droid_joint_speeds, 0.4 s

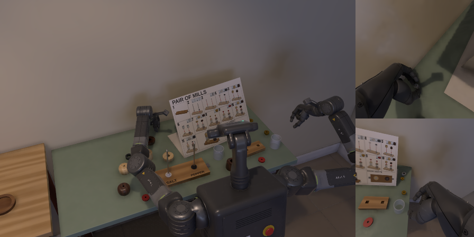R joints 118 107 -66 113 -77 83 -146, 371 -471 175, 12 37 -92, 95 -30 0, 16, tips 15 25 124, 15 69 125, 6 44 74, -10 40 66, -21 39 59. L joints 96 13 -58 43 67 -67 3, 759 101 17, -5 -11 -99, -92 39 0, 18, tips 15 -32 123, 23 -66 124, 6 -64 124, -10 -40 64, -21 -39 58. Torso joints 136. Base. Camera -531 452 1164, 73 -27 -63, -36 -93 -2

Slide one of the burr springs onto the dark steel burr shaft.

[0.00, 0.00, 0.00, 0.00, 0.00, 0.00, 0.00, 0.84, 0.000, 0.000, 0.000, 0.000, 0.000, 0.000, 0.000, 0.000, 0.000, 0.000, 0.000, 0.000, 0.000, 0.000, 0.000, 0.00, -0.01, 0.01, -0.02, 0.00, 0.01, -0.01, 0.72, 0.000, 0.012, 0.003, 0.002, -0.004, 0.003, 0.000, -0.008, 0.002, 0.000, -0.001, 0.005, 0.000, 0.000, 0.006, 0.000, 0.000, 0.000, 0.000]
